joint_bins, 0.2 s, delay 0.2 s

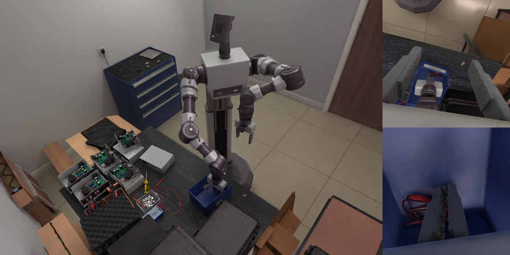R joints 66 18 -105 60 -65 -11 4, 518 -190 756, -4 -9 -100, -78 -62 8, 7. L joints 110 8 -111 121 -65 8 149, 388 22 1038, -1 0 -100, 80 60 0, 75. Torso joints 821. Camera 1339 -362 2102, -73 7 -68, 18 98 -9

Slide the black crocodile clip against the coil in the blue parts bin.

128 128 128 129 128 124 131 0 128 128 128 128 128 128 128 183 128
